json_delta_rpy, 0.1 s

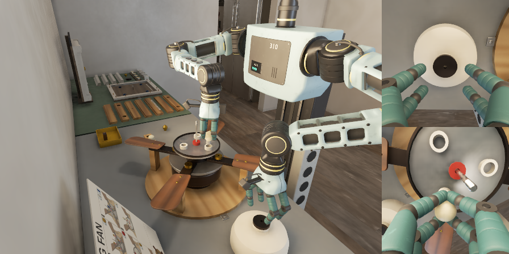R 360 26 207, 0 0 -100, -58 -81 0, 0, tips 20 -3 129, 19 7 130, -19 6 131, -19 -5 130. L 352 322 126, 0 0 -100, -1 -100 0, 54, tips 19 35 131, 19 -35 131, -19 -35 131, -19 35 131. Base. Camera 744 684 631, -38 -80 -46, -90 43 -1

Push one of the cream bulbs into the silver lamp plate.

{"right": {"position": {"x": 0.0, "y": 0.0, "z": -3.3}}}
